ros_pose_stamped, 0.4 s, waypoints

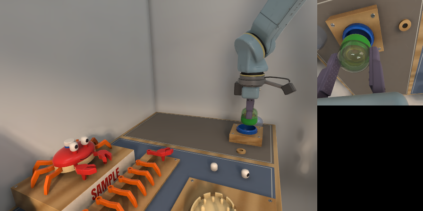R 381 -222 89, 0 0 -100, 0 100 0, 46. Camera 347 394 303, 45 -84 -29, -89 -46 -6
pose: {position: {x: 0.3806, y: -0.2219, z: 0.0889}, orientation: {x: -0.001, y: -1.000, z: 0.000, w: 0.002}}
gripper: {position: 0.0455}

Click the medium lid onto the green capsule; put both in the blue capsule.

pose: {position: {x: 0.3854, y: -0.2231, z: 0.0650}, orientation: {x: -0.001, y: -1.000, z: 0.000, w: 0.003}}
gripper: {position: 0.0359}
